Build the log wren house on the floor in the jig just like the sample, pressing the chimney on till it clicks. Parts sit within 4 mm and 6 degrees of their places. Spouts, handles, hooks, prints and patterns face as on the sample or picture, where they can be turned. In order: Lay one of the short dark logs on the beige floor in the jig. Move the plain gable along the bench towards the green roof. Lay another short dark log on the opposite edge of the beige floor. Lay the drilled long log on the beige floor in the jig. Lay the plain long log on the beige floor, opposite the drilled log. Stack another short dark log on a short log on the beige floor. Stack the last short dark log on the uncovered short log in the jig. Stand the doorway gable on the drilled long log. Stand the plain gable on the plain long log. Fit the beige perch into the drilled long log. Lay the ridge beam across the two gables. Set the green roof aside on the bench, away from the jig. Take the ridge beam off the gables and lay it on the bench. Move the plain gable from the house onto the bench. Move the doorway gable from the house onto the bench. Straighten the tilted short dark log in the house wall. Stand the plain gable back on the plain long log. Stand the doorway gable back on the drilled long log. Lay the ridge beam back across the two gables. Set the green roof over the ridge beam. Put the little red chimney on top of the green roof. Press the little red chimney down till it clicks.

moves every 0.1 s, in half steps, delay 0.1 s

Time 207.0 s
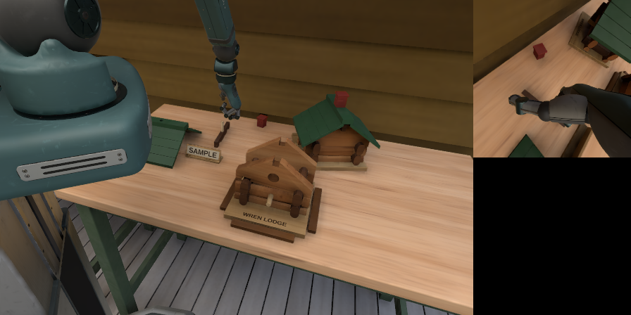C536 R490624478443580519576560474012t585528604i523569599m505540564e475499417

Rt478507511
Rt478502509
Rt478500507
Rt478500506
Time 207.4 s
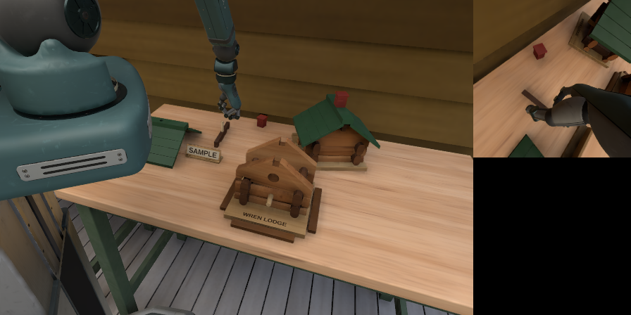C536 R490624478443580519576560474001t551538620i523569599m505540564e475499417

Rt478500504
Rt477501502
Rt479502501
hold
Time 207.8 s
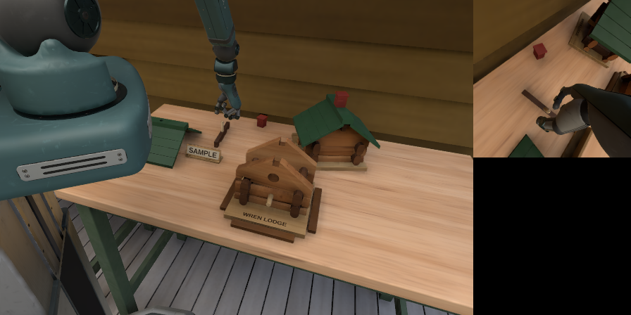C536 R490624478443580519576560474001t525539624i523569599m505540564e475499417

hold
Rt498500500
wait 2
R500510498500502500500
R500524498
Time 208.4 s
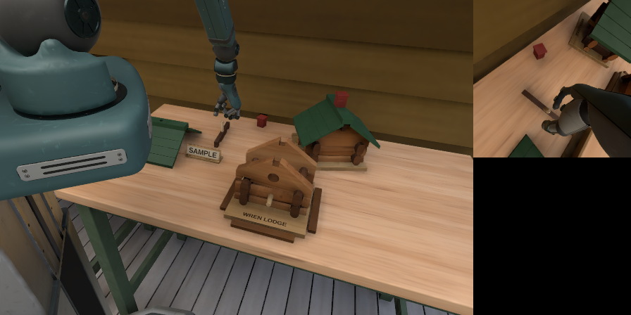C536 R490624478443580520576560474000t516539625i523569599m505540564e475499417

R500546498500502500500
R500560498500502500500
R498564500
R496558500
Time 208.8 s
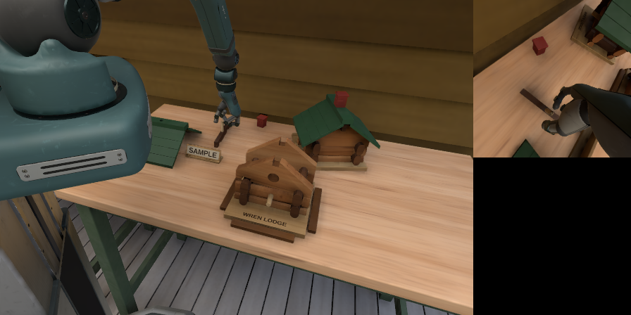C536 R490634478443580520575560473000t516539625i523569599m505540564e476508419

R496540500
R498522500
R498508502
hold
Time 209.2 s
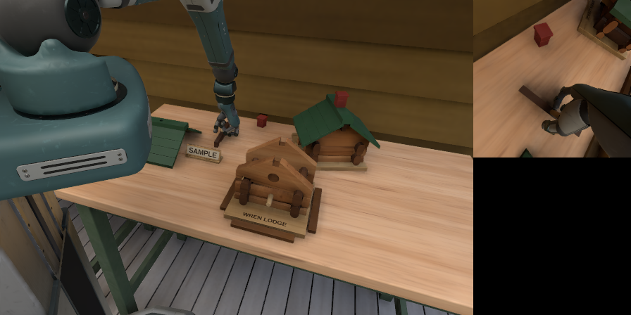C536 R489641478443580520575560473000t516539625i523569599m505540564e476513419

Rt500498499
Rt501494500
Rt502505498
Rt502512497
